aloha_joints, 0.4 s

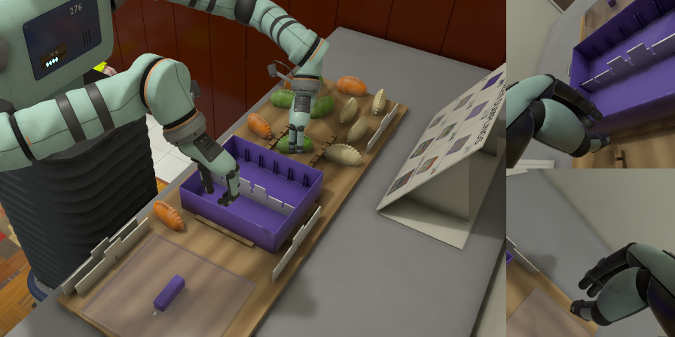R joints 88 55 -63 96 95 -97 90, 579 -145 251, -7 -1 -100, 100 0 -7, 14, tips 13 26 104, 18 53 106, 3 53 105. L joints 54 52 -40 88 107 -76 -9, 552 183 107, 0 0 -100, -44 90 0, 15, tips 13 -26 104, 18 -53 106, 3 -53 105. Torso joints 245. Base. Camera 929 -603 842, -38 62 -68, 85 53 1
[0.947, 0.905, -0.701, 1.528, 1.861, -1.319, -0.153, 0.18, 0.013, -0.026, 0.104, 0.018, -0.053, 0.106, 0.003, -0.053, 0.105, 1.531, 0.953, -1.100, 1.682, 1.650, -1.696, 1.575, 0.18, 0.013, 0.026, 0.104, 0.018, 0.053, 0.106, 0.003, 0.053, 0.105, 0.245, 0.000, 0.000, 0.000]

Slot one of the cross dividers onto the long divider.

[0.910, 0.989, -0.662, 1.453, 1.771, -1.228, -0.034, 0.18, 0.013, -0.026, 0.104, 0.018, -0.053, 0.105, 0.003, -0.053, 0.105, 1.499, 0.681, -1.152, 1.398, 1.486, -1.587, 1.520, 0.17, 0.013, 0.026, 0.105, 0.018, 0.053, 0.106, 0.003, 0.052, 0.105, 0.245, 0.000, 0.000, 0.000]
